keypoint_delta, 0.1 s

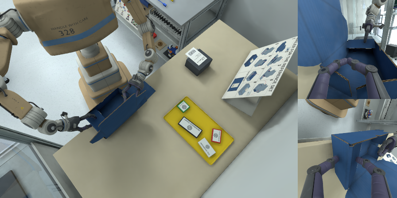R -319 989 259, 57 77 30, 54 -62 57, 42, tips 0 -29 146, 0 29 146. L -137 982 376, -47 8 -88, -88 5 47, 0, tips 0 5 143, 0 -6 142. Base. Camera 1860, -1 93 37, 100 1 0

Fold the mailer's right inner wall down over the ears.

R500500500508491508491511491t500506499i500495500 L501506500499499500499500500t500487493i500517491 B500500500
